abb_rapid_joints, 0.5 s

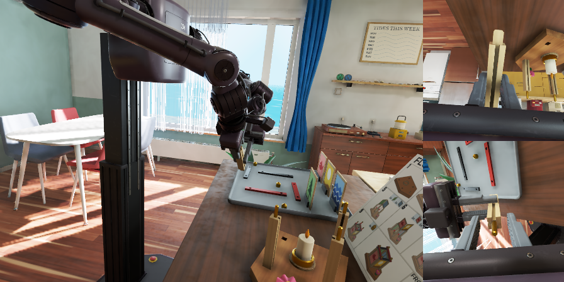R joints 74 68 -96 108 -44 24 -49, 430 -154 236, -1 71 -71, 0 -71 -71, 41. L joints 52 28 -77 95 -47 -6 47, 430 -102 188, 1 -71 -71, 100 1 0, 19. Torso joints 939. Base. Camera 579 -810 422, -32 91 -25, 93 35 7
T_ROB_R: MoveAbsJ [74.4,68.5,-96.3,107.9,-43.8,24.1,-49.4], vmax, fine, tool0;
T_ROB_R: g_MoveTo 40.5;
T_ROB_L: MoveAbsJ [51.9,28.2,-76.7,94.7,-47.2,-6.5,47.4], vmax, fine, tool0;
T_ROB_L: g_MoveTo 19.2;
Set_torso [938.9];
Set_base [0.0,0.0,0.0];

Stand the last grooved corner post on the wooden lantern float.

T_ROB_R: MoveAbsJ [72.8,66.2,-97.3,107.2,-41.3,22.0,-48.9], vmax, fine, tool0;
T_ROB_L: g_MoveTo 9.3;
Set_base [0.1,0.1,0.0];
